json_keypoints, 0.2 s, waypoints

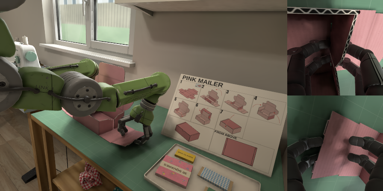R 452 -198 19, -28 24 -93, -35 88 33, 43, tips 18 -28 130, 18 32 131, -18 32 131, -18 -34 131. L 458 134 12, 6 23 -97, -2 97 23, 0, tips 18 -1 138, 18 -14 138, -18 -15 140, -18 1 135. Base. Camera 8 -584 417, 75 57 -33, 63 -77 9
{"right": {"points": [485.1, -225.9, 130.3, 462.9, -225.3, 8.2, 440.4, -169.9, 28.9], "thumb": [18.1, -27.8, 130.5], "index": [18.4, 31.5, 130.6], "middle": [-18.4, 31.7, 130.8], "ring": [-18.4, -34.3, 131.3]}, "left": {"points": [450.8, 106.5, 128.8, 457.8, 143.8, 14.5, 458.1, 124.3, 9.9], "thumb": [18.1, -0.6, 137.8], "index": [18.4, -14.5, 138.2], "middle": [-18.4, -14.6, 140.2], "ring": [-18.4, 1.1, 135.5]}, "base": [0.0, 0.0, 0.000]}

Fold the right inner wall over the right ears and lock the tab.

{"right": {"points": [472.1, -234.4, 129.4, 464.4, -221.8, 6.1, 437.5, -168.7, 29.9], "thumb": [18.1, -28.8, 131.5], "index": [18.4, 31.6, 130.5], "middle": [-18.4, 31.8, 130.8], "ring": [-18.4, -31.9, 130.4]}, "left": {"points": [447.8, 106.2, 115.9, 453.7, 145.0, 2.0, 454.0, 125.6, -2.8], "thumb": [18.2, -11.3, 129.9], "index": [18.4, -10.0, 139.9], "middle": [-18.4, -20.3, 143.9], "ring": [-18.4, -7.2, 129.7]}, "base": [0.0, -0.1, 0.000]}
